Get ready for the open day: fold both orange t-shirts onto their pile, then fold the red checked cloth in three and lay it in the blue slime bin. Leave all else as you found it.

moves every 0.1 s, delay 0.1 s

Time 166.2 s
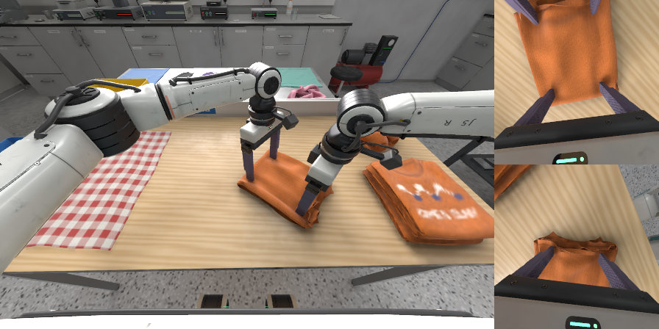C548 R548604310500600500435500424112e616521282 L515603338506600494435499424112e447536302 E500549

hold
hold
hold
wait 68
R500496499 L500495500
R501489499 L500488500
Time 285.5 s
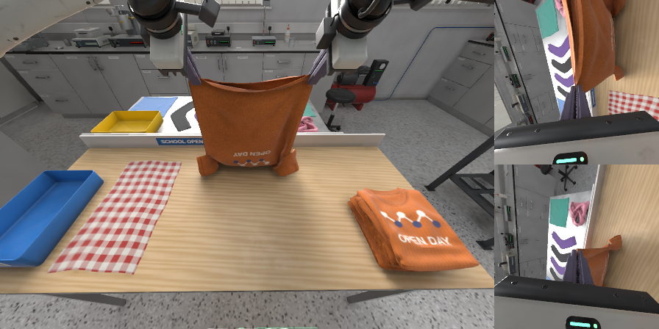C545 R546541368499575566501566425003e606500280 L468541367499576565502565424003e406514288 E500546

R500530470490500500500 L500528469491500500500
R500530470490500500500 L500530469490500500500
R500530469490500500500 L500531470490500500500
R500530469491500500500e506504497 L500531470491500501500
R500530469492500500500e506504497 L500530469491500500500
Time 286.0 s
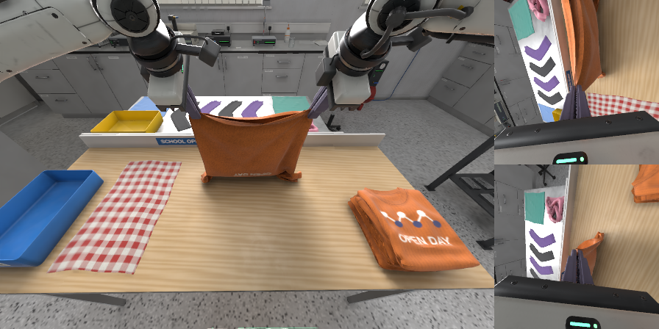C545 R546558351499585552501552415003e611504278 L468558350499585552502552415003e401518286 E500546

R500530470492500500500e507506497 L500530469492500500500
R500531469492500500500 L500531469492500500500
R500531469492500500500 L500531469492500500500
R500531470492500500500 L500530469492500500500
R500531470492500500500 L500530470493500500500
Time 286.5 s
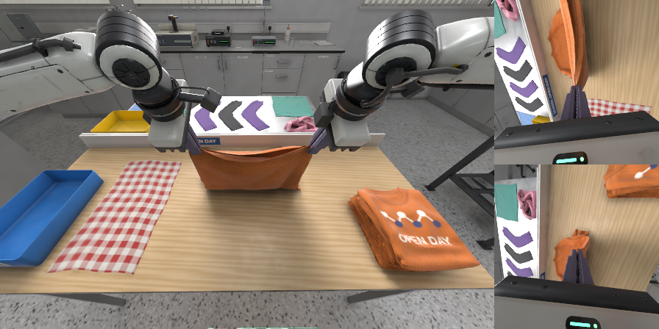C545 R546575334499592540501540408003e615507277 L468575332499592539502539408003e398525285 E500546

R500530471493500500500 L500530471493500500500e496509498
R500529471493500500500 L501530471492500500500
R499529471493500500500 L500529471492500500500
R499529472493500501500e502508501 L500529472493500500500
R500528473494500500500 L500528473495500500500
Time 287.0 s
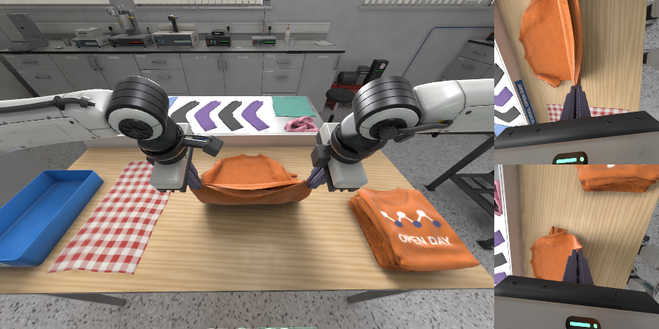C545 R546591318499596527501527404003e617513277 L468591316499596527502527404003e395531284 E500546

R501528473495500500500 L500527473495500500500
R500527473496500500500 L500527473495500500500
R500526475496500500500 L500526475496500500500
R500525476496500500500 L500525476497501500500
R499525477497500500500 L500525477497500500500
